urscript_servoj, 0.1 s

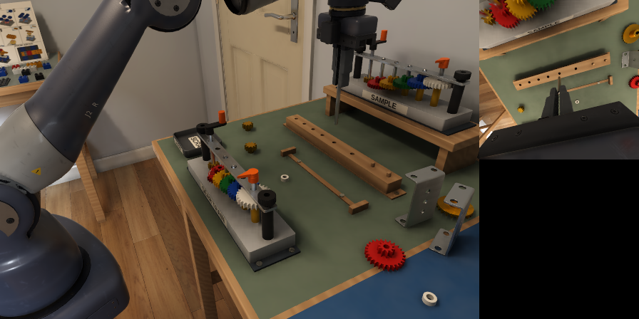R joints 21 55 24 0 100 2, 637 -226 990, 0 0 -100, -40 -92 0, 6. Torso joints 395. Base. Camera 17 -516 1215, 62 59 -52, 66 -75 -6
servoj([0.3741, 0.9615, 0.4270, -0.0002, 1.7485, 0.0398])
rq_move(241)
set_torso([0.395])
set_base([0.000, 0.000, 0.0000])

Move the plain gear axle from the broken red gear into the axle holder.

servoj([0.3737, 0.9579, 0.4437, -0.0002, 1.7355, 0.0401])
rq_move(246)
set_base([0.000, 0.000, -0.0003])
